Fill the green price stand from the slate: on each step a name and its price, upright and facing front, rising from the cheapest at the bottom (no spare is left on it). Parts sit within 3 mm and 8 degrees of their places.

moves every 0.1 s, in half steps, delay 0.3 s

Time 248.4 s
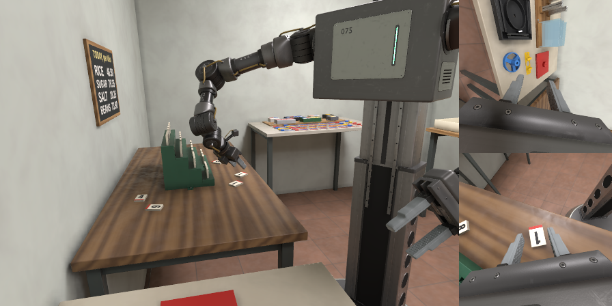C516 R509600544549571551572500431048e480502542 L571573354419556484442421517047e682511338

hold
R500500500
hold
R500508500
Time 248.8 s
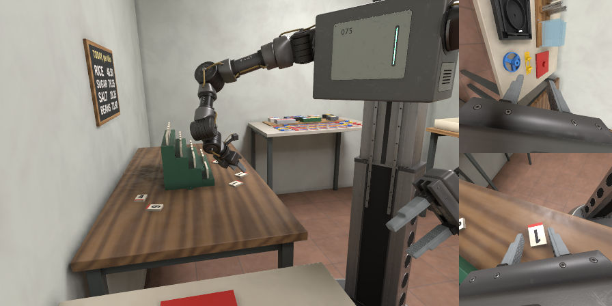C516 R508602544549571551572500431048e480502541 L571573354419556484442421517047e682511338

R501520498
R501526498
R500524500
R498518499500500500479
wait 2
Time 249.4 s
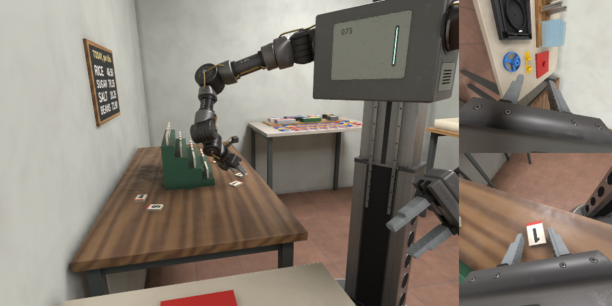C516 R508605544549571551572500431048e481505539 L571573354419556484442421517047e682511338

hold
hold
hold
R502494501
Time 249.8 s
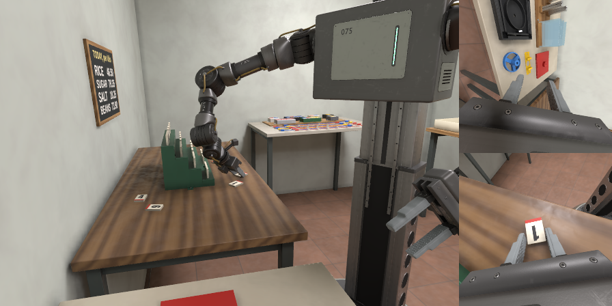C516 R508607544549571551572500431035e481506539 L571573354419556484442421517047e682511338

R503486499
R503472499499500502500
R502456501
R491446509497502514500
R470448518495506536500
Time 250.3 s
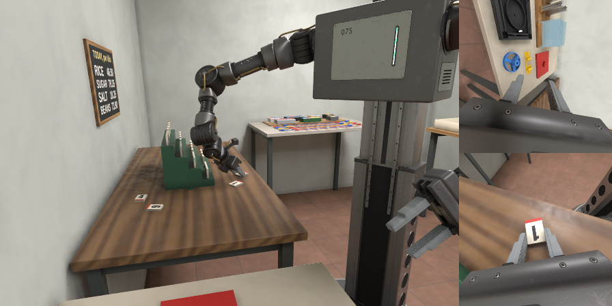C516 R508605544549571551572500431035e481504540 L571573354419556484442421517047e682511338

R454456528490512553500e520432601
R441464530482514565500e535434615
R437472530478516568500
R436478527474518568500
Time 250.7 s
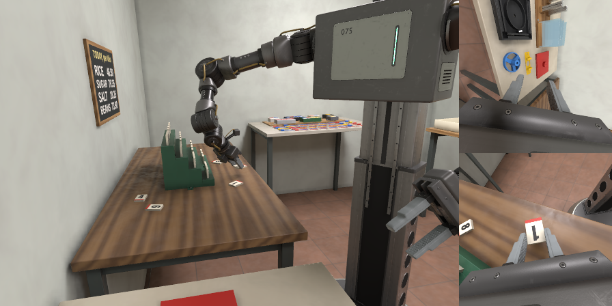C516 R504595546537579548570510429035e482493555 L570573353419556484442421516047e682511338

R434482527470520566500
R433486524468520562500
R439488522469518556500
R447490520472514544500
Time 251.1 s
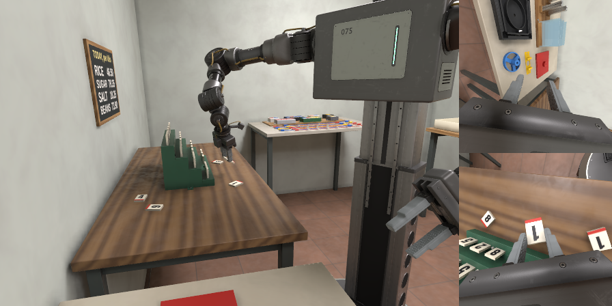C516 R492589552500595531551526418035e495484580 L571573354419556484442420517047e682511338

R453494516476510537500
R458498512478508529500
R462502512481506524500
R465504511484504518500e523488517
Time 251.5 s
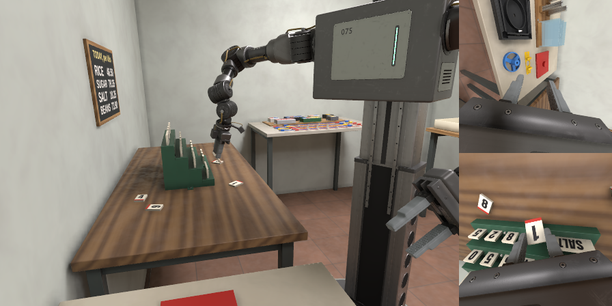C516 R480587556468594513531523408035e512481597 L571573354419556484442420517047e682511338

R468508510487502516500e506488501
R467512507492502511500
R471516503495500506500
R479516501
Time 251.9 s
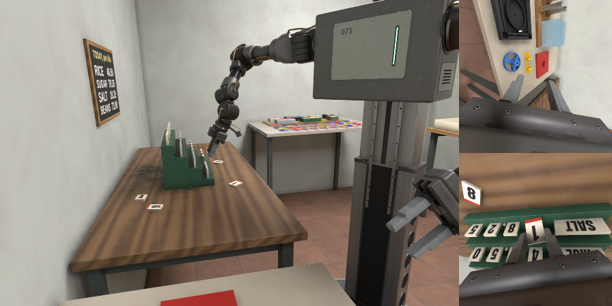C516 R472587559454589503523516404035e517479601 L571573354419556484442420517047e682511338

R489510499
hold
hold
hold
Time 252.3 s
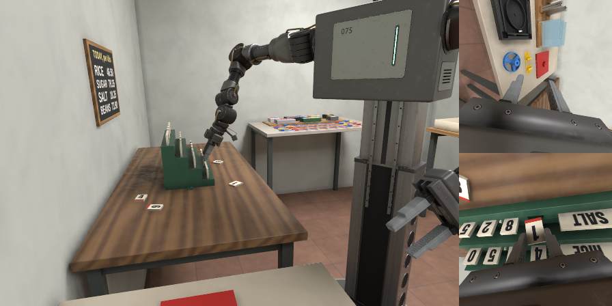C516 R467590559450587501522513403035e515480599 L571573354419556484442421517047e682511338

R500504500
R499508502499500502500
R499510502
R496508498
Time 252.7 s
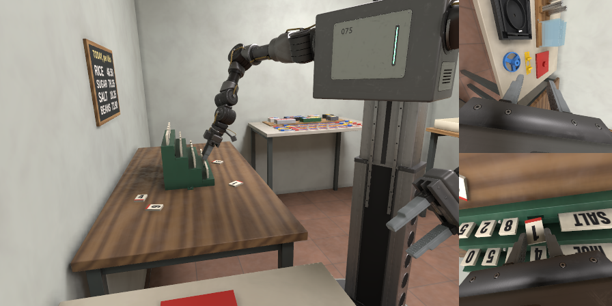C516 R467590559451587501522513403035e515480599 L571573354419556484442421517047e682511338

R497506494501500503500
R497506494500500504500
R501506494499500506500
R504506497494500511500
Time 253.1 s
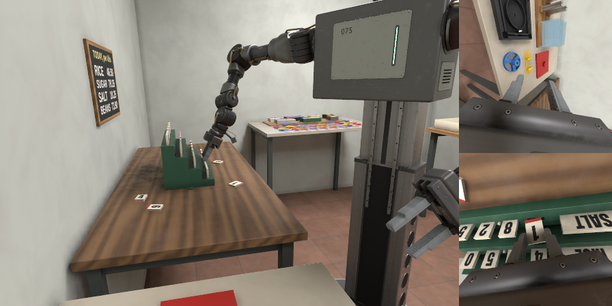C516 R466592559450586500522513403035e513481598 L571573354419556484442421517047e682511338

R505504498493502514500
R506504501492502516500
R506504501490500515500
R506506501488500514500
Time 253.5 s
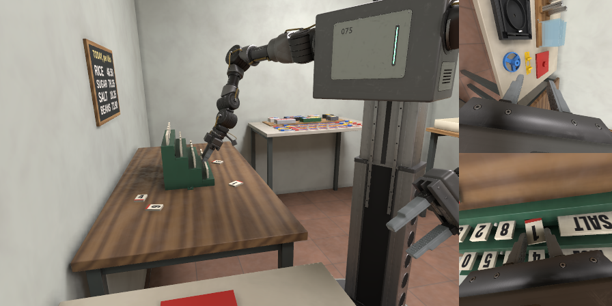C516 R466594558445583499521512403035e512482597 L571573354419556484442421517047e682511338

R505504503488500514500
R505504503486502513500
R505504503487502511500e488522485
R503506504490500511500
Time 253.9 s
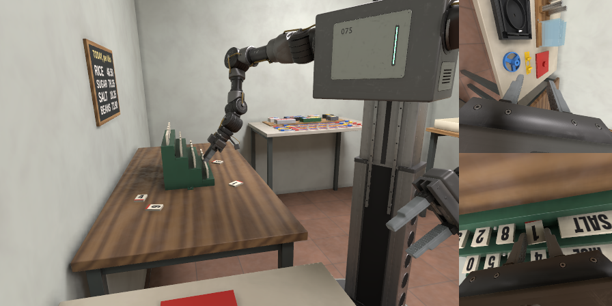C516 R468595559436576494519508402035e509484595 L571573354419556484442421517047e682511338

R503504504492500507510e497516494
R501502503
hold
hold
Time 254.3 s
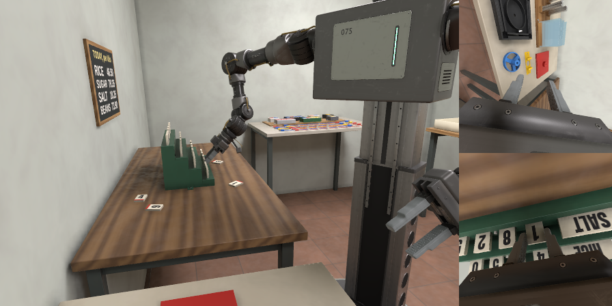C516 R468595560430570488518501402035e507489592 L571573354419556484442421517047e682511338

hold
hold
hold
R508496502
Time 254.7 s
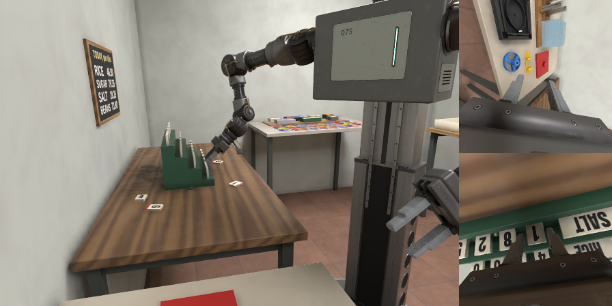C516 R468596560429570487518500402045e507489592 L571573354419556484442421517047e682511338

R516490504
R532482508
R547474513
R563466531502506496500
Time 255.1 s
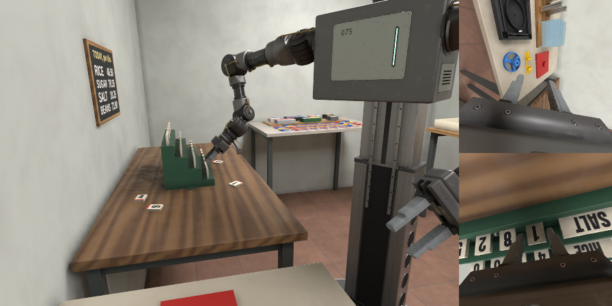C516 R469595560430570487518500402045e507489593 L571573354419556484442421517047e682511338

R571460553502512492503e524462524 Le498500499
R573458572504518488500e522448523
R574456586506522485500e521436516
R563460587507524486500
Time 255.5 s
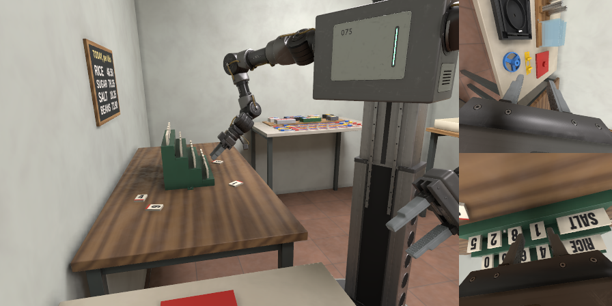C516 R480590565431571490515501401045e511484596 L570573354419556484442421517047e682511338

R548472572506522488500
R538478561506518489500
R530482550505514491500
R521488533503508495500
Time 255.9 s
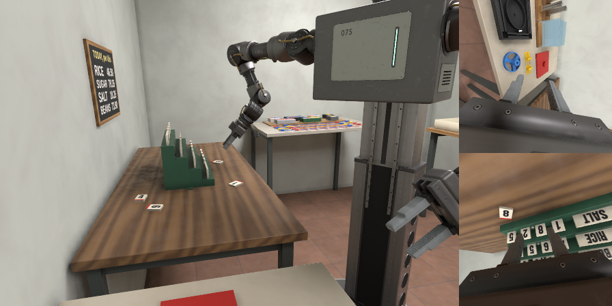C516 R493581581437577502501504400048e515472599 L571573354419556484442421517047e682511338

R512494520
R504498509
R501500503
hold
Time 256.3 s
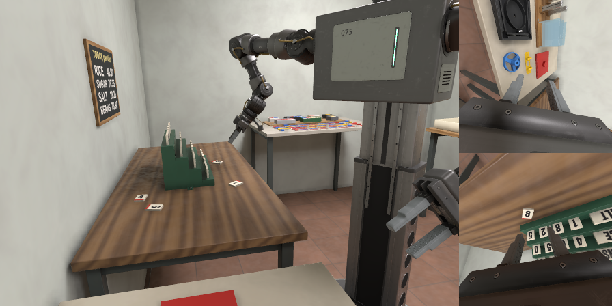C516 R499578590441580510492506401048e516466600 L571573354419556484442421517047e682511338

hold
hold
hold
hold
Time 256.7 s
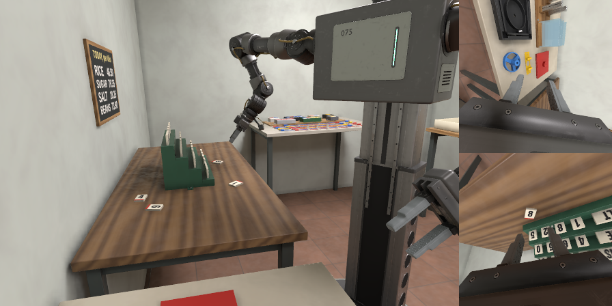C516 R499578590441580510492506401048e516466600 L571573354419556484442421517047e682511338

hold
hold
hold
hold
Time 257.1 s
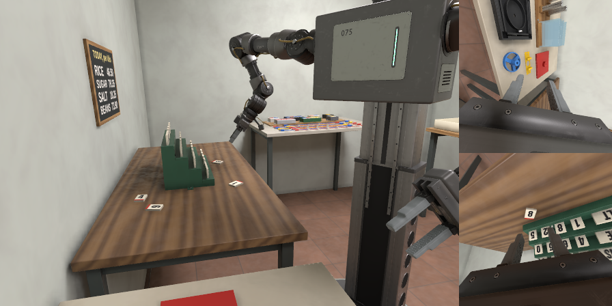C516 R499578590441580510492507401048e516466600 L571573354419556484442421517047e682511338

hold
hold
hold
hold
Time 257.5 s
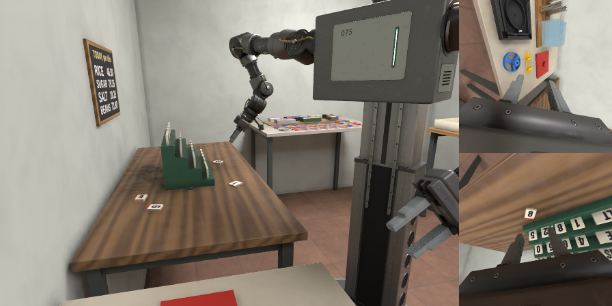C516 R499578590441580510492507401048e516466600 L571573354419556484442421517047e682511338

done
